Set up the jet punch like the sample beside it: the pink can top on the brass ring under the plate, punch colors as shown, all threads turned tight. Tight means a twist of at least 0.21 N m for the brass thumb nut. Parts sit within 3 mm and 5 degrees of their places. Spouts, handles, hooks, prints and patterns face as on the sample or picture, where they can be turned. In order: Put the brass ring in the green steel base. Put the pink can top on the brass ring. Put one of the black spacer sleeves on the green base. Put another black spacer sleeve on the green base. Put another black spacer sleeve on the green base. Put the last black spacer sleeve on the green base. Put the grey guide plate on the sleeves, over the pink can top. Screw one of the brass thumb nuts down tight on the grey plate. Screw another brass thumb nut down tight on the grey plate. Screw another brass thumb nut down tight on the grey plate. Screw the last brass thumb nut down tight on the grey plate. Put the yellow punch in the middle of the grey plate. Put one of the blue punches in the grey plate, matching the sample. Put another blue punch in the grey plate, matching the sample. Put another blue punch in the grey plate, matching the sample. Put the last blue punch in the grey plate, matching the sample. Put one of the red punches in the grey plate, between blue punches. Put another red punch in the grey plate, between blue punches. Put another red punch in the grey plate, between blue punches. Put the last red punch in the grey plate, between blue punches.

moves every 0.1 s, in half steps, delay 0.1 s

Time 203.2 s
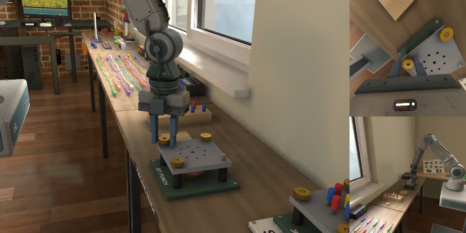C520 R493589443500600500597500477035e443459456

R500500500500412500500
R500500500500448500500
R500500500500482500500
hold
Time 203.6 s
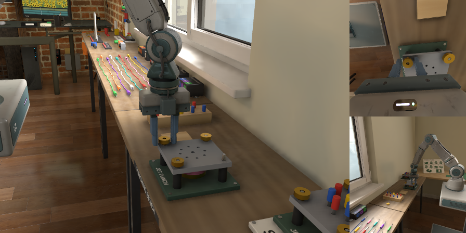C520 R493589443500600500596500529035e443458450

hold
R500500500500538500465
R500500500500576500500
R500500502500598500500
